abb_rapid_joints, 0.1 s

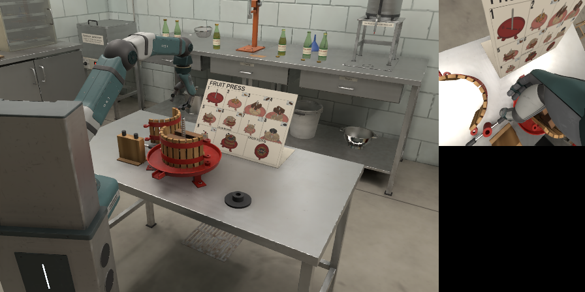R joints 23 42 60 80 76, 635 -200 203, 6 60 -79, -13 -78 -61, 31, tips 15 24 124, 21 70 125, 4 70 125. Torso joints 518. Base. Camera -804 -478 716, 90 6 -44, 7 -100 1
MoveAbsJ [22.6,41.6,59.7,80.5,75.7], vmax, fine, tool0;
g_MoveTo 31.3;
Set_thumb [15.2,23.5,124.3];
Set_index [20.5,69.7,125.2];
Set_middle [3.8,69.9,125.3];
Set_torso [518.5];
Set_base [0.0,0.0,0.0];

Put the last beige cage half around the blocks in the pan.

MoveAbsJ [20.1,47.0,53.6,80.2,89.8], vmax, fine, tool0;
g_MoveTo 31.6;
Set_thumb [15.1,23.3,124.6];
Set_index [20.5,69.4,125.2];
Set_middle [3.8,70.0,125.3];
